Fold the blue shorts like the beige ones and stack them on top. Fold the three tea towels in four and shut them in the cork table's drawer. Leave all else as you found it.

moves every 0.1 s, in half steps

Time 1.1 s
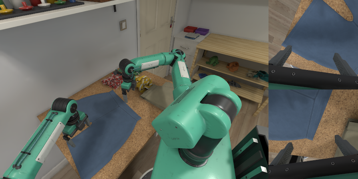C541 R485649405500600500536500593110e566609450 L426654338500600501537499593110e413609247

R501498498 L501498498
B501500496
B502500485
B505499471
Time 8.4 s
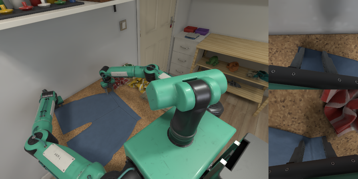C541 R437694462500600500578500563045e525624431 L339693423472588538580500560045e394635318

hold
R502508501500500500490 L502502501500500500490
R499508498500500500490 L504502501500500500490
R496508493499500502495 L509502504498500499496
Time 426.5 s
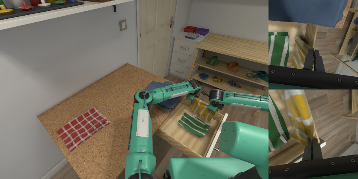C541 R638690405542587526566451558003e694627344 L606689433532587537558451566004e505631372

R477514471501498498500 L479514472502500499500e471500501
R477516471501496498500 L474516473e469502500
R477522471501496498500 L474522473501500498500
R475520471 L474522473
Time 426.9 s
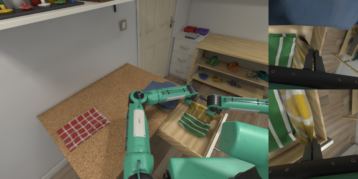C541 R634694399542586527564450559003e693629345 L601693427533587537557450565004e498630372

R473524468501498498500 L473528468
R473528468502496499500 L473532468502500499500
R473530468 L473534470
R473528468501498498500 L473534470
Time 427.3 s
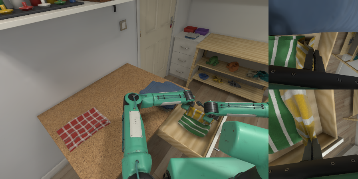C541 R627701392542586529562449560003e691632347 L596701420534586538557449564004e490634372

R475526471501498498500 L472530472
R475526471501498498500 L474530473502500499500e478514496
R475526471501498498500 L474530473e478514496
R475526471 L475530471e476514496
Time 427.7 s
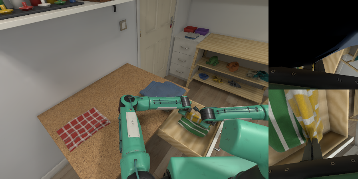C541 R622707386543585530561448560003e687636350 L590707414535585539556448564004e485636371

R477528471502498499500 L474534473
R478522475e477514515 L478526475502500499500
R484512481 L484516483
R494502492
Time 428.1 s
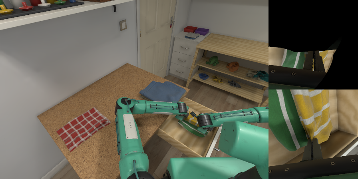C541 R618712381543584532560447560003e683639353 L586714409535585540556447563004e480640370

hold
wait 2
L498498499
hold
L498500499
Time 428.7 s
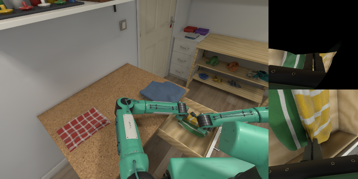C541 R618712381543585532560447560003e683639353 L586714409535585540556447563004e480640370

hold
hold
hold
R495504495501498498500 L495506497
R490508489 L490514491
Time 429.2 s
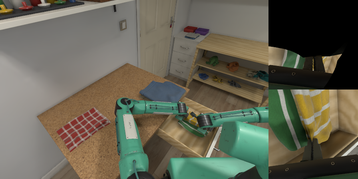C541 R618712381543585532560447560003e683640353 L586714409535585540556447563004e479640370

R489512487501498498500 L489518489502500499500
R491510487502498499500 L489516489
R494506490 L492510492
hold
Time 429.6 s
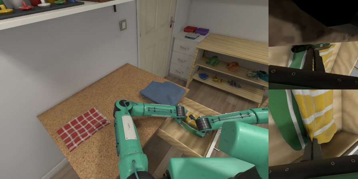C541 R616715379543584533558446561003e681642354 L584718407536584540556446563004e477643369

hold
hold
R503498503500500500510 L503496503502500501506
R508496508500500500519 L508496508502498501517
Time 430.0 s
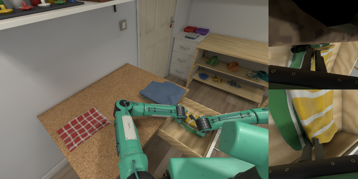C541 R616715379543584533558446561009e681642354 L584718407536584541556446563010e478643369

R508494508 L508494508
R505492503501500498510 L505494503501500498511
R502492501 L502490501
R498490499 L499488498
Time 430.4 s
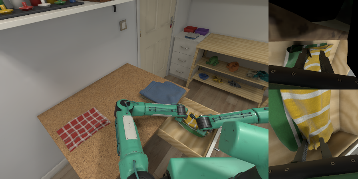C541 R617714380544584533558445561032e682641353 L585716409536584541555445563032e479643369

R493482496 L495482495e498484501
R488474491500500500503 L490476489500500500503
R483466485 L484466483
R480458482499500502500 L481458478498500501500
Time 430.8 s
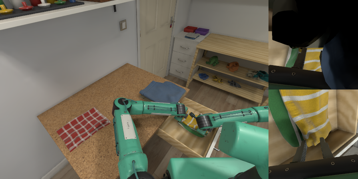C541 R615708378543584533558446561035e681639354 L583711406536584541555445563035e476639369

R477454477493498511500 L480452474491500510500
R478450475485496519503e520474489 L479448472483500516500e505442505
R478444474482496522500e525472484 L480438472480500520500
R478434474484496523500e525472482 L479428472480500522503
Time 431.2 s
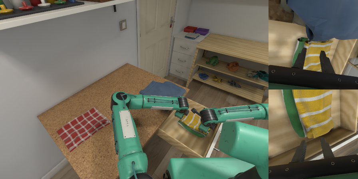C541 R610697373531592525563461567038e684634352 L579699401525592531561460569035e476628369

R479426472483496525500e528470479 L477420469478500521500e506466500
R477420469481496524500 L478410467478500521500e511444497
R478414465481496524500 L476404467478500521500e516428494
R482412466484496521503 L477400469482500522500e517432492
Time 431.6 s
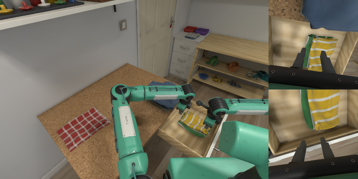C541 R606679367513598513566481573040e690627348 L574680395511598516565481573038e478615368

R487442478490496514500 L485436479488500513500e514462495
R494480492 Le504490499
hold
hold
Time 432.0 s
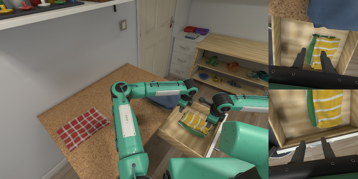C541 R604674365508599510565487575041e692624346 L573674394507599513566486574038e479610368

L499498498
hold
hold
hold
B501501503
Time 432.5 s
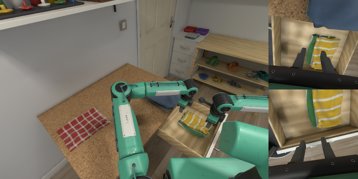C541 R604674365509599510565486575041e692624346 L572674394507599513566486574038e479610368

B503503512
B505506526
B507509539
B510512551
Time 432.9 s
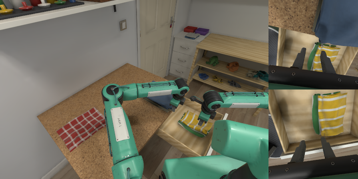C541 R592675371508599511558487580041e683625357 L557674396505599514559486580038e469610363

B512514561
B513515568
B514517573
B514518575
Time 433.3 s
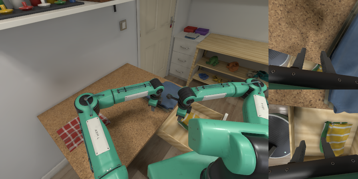C541 R560675380505599512541487590041e653624384 L521674398502599514541486590038e442610348

B514518575
B514516571
B513515565
B511513557
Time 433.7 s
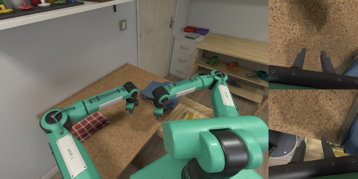C541 R527675382503599513521487597041e617624406 L485675392500599515522486597038e418610326

B509511547
B506508534
B504504520
hold
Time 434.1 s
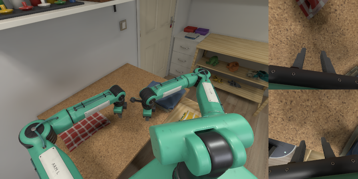C541 R513674381502599514513486598041e596624414 L470674387499599515513486598038e407610313

hold
hold
hold
hold
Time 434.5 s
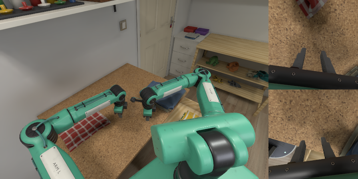C541 R513674381501599513513486598041e596624414 L471674387498599514513486598038e407610313

R463502490499506502500 L467500500498508499505
R428504483500514506500 L437500502496514499508
R410504480500518508500 L418502503496518499500
R412504481500518508503 L420502504496518499503
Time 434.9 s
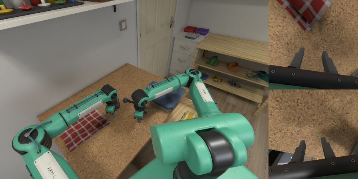C541 R498676378499599513523488596041e584625415 L457675388500599512524488596049e403612309

R416504482500516508500 L427500503496518501500
R416504482500516508504e417500493 L427500503496518501503e481510478
R414504481500516508500 L424502505496518501500e483508479
R414504481500516508500 L422502504496516499503e484510481
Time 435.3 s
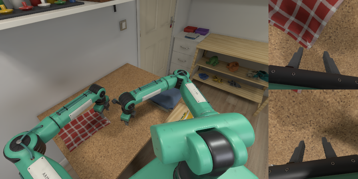C541 R482677375495599513534489593045e566625413 L443676389501600509535491593052e398615303

R414504481500516508500 L424502505496516499500e486510482
R416504482500516508503 L424500505496518501503
R416504482502516509500 L424500505496518501500
R416504482501516511500 L427500503496518501503
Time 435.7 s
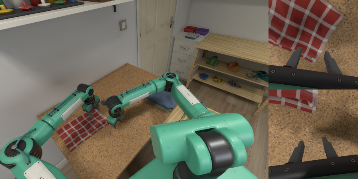C541 R461678371491599514547491588048e549627409 L424676390502600505548494587061e395617300

R416504482499516510500 L427502503498518499500
R415504484500516508500 L424502505496518499503
R415504484500518508500e429502465 L424502505496516501500
R416504482500518508503e435504464 L428500506496516501503
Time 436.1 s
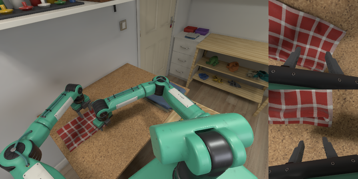C541 R445680367488598515557494582048e534628403 L410677391503600502558496581064e394619298

R416502482499516510500e434504460 L429500504496518501500
R416504482499516510500 L426502505498518501503e508508517
R417504484500516508500 L424502505498518501500e510502517
R423502486500514508500 L431498504498516501500
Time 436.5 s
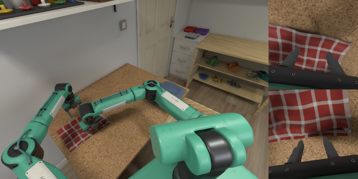C541 R426680364485598516567498574051e520628393 L393678393503600499568499573070e395620300

R453504490500510506500 L460500502498510501500
L489498501
hold
R504496501
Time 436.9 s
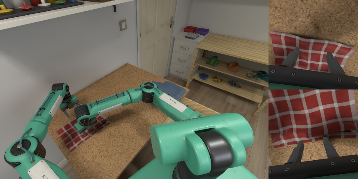C541 R420681362483597517571500571051e516629390 L388678393502600498572500570070e396621302

L502498499500500500500
hold
R503512497502498501500 L500502500
R505536495 L498508499
